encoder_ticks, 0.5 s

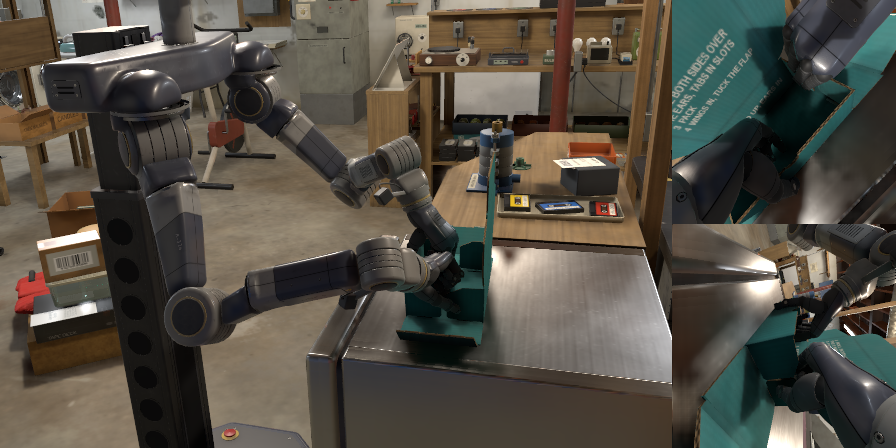R joints 42 38 -48 79 79 -72 -104, 566 -127 881, 57 27 -77, -17 96 21, 0, tips 13 43 123, 16 54 126, 6 45 62, -10 43 56, -22 42 51. L joints 8 48 -55 86 26 -93 36, 498 0 873, -21 5 -98, -95 23 22, 27, tips 15 -17 124, 15 -74 125, 6 -43 74, -10 -40 66, -21 -39 59. Torso joints 557. Base. Camera 693 -1168 1438, -28 89 -36, 96 29 -5
2526,2477,1498,2950,2952,1233,870,0,13,43,123,16,54,126,6,45,62,-10,43,56,-22,42,51,2142,2595,1428,3028,2344,984,2462,27,15,-17,124,15,-74,125,6,-43,74,-10,-40,66,-21,-39,59,557,0,0,2048

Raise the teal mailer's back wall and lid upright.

2559,2395,1501,2986,2941,1289,720,0,22,72,107,24,20,106,6,44,63,-10,43,56,-21,41,51,2136,2591,1424,2997,2351,993,2455,40,14,-18,124,15,-103,123,6,-44,74,-10,-41,66,-21,-39,60,556,0,0,2048
